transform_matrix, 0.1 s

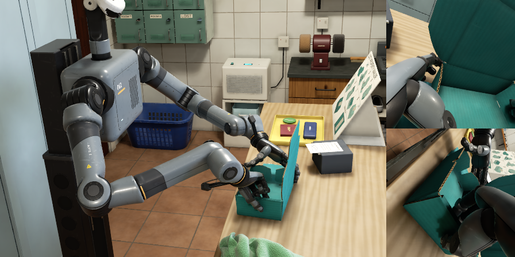R 592 -186 886, 46 -3 -89, 11 99 2, 13, tips 17 35 122, 25 65 125, 6 63 124, -14 43 56. L 603 8 890, -7 -87 -48, -98 -2 17, 96, tips 17 37 106, 32 -130 106, 6 -131 107, -20 -131 104. Base. Camera 748 -1454 1688, -25 89 -39, 97 24 -5
right matrix: -0.879 0.111 0.463 0.592 0.109 0.994 -0.032 -0.186 -0.464 0.022 -0.886 0.886; gripper: 0.013; thumb: 0.017 0.035 0.122; index: 0.025 0.065 0.125; middle: 0.006 0.063 0.124; ring: -0.014 0.043 0.056
left matrix: 0.163 -0.984 -0.066 0.603 -0.486 -0.022 -0.874 0.008 0.859 0.174 -0.482 0.890; gripper: 0.096; thumb: 0.017 0.037 0.106; index: 0.032 -0.130 0.106; middle: 0.006 -0.131 0.107; ring: -0.020 -0.131 0.104
base: 0.000 0.000 0.000

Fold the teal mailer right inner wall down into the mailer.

right matrix: -0.880 0.111 0.462 0.592 0.108 0.994 -0.033 -0.186 -0.463 0.021 -0.886 0.879; gripper: 0.000; thumb: 0.018 0.050 0.117; index: 0.025 0.057 0.123; middle: 0.006 0.057 0.121
left matrix: 0.158 -0.986 -0.059 0.603 -0.485 -0.025 -0.874 0.008 0.860 0.167 -0.482 0.888; thumb: 0.014 0.037 0.105; index: 0.032 -0.129 0.106; middle: 0.006 -0.131 0.108; ring: -0.021 -0.131 0.104
